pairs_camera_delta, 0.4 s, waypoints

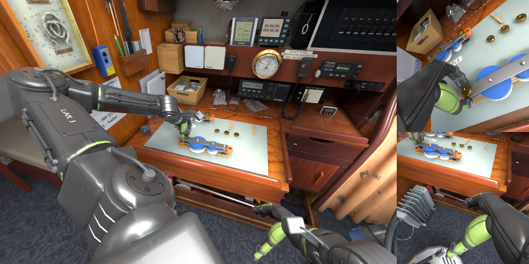R 154 259 419, -51 64 57, 29 -50 82, 96, tips 15 -12 123, 21 106 124, 4 106 125, -13 107 122, -28 104 102. L -60 14 711, 0 78 62, -24 60 -76, 30, tips 15 -24 125, 24 -70 125, 6 -69 125, -10 -40 66, -22 -39 60. Base. Head 59 38. Camera 527, 0 -78 -62

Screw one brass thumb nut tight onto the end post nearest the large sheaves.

R: position x=+0 y=+0 z=+0 rotation rx=+0.0 ry=-0.1 rz=+0.1 | L: position x=+1 y=+1 z=+1 rotation rx=+0.1 ry=-33.1 rz=-26.1 grip=-14 thumb thumb_x=+0 thumb_y=-8 thumb_z=+0 index index_x=+0 index_y=+6 index_z=+0 middle middle_x=+0 middle_y=+6 middle_z=+0 ring ring_x=+0 ring_y=+0 ring_z=+0 little little_x=+0 little_y=+0 little_z=+0 | base forward=+0 left=+0 turn_left=+0.0
